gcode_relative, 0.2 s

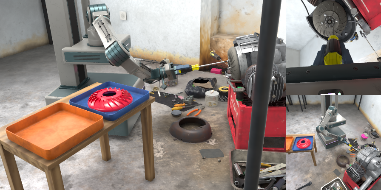R 555 3 373, 97 13 19, 6 63 -77, 31. Base. Camera 746 -1589 952, -25 87 -42, 97 25 -6

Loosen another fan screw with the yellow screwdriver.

G91 G1 X0.1 Y-2.0 Z-0.6 A0.2 B0.1 C0.1 S21.0
